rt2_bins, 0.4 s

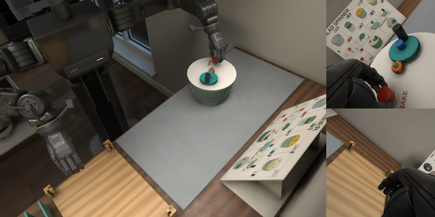R 514 -188 195, 0 0 -100, 100 0 0, 59, tips 13 3 105, 18 75 106, 3 75 105, -10 76 102, -24 78 91. L 380 476 156, 0 0 -100, -100 7 0, 21, tips 13 -21 104, 20 -56 106, 5 -55 105, -9 -36 47, -18 -35 43. Base. Camera 968 -89 804, -58 28 -77, 53 84 -10

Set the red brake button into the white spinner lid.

0 128 128 128 128 128 128 67 128 128 128 128 128 128 128 128 128 128 128 128 128 128 128 128 128 126 128 128 128 193 127 140 131 129 122 130 128 123 130 128 128 128 128 128 128 128 128 128
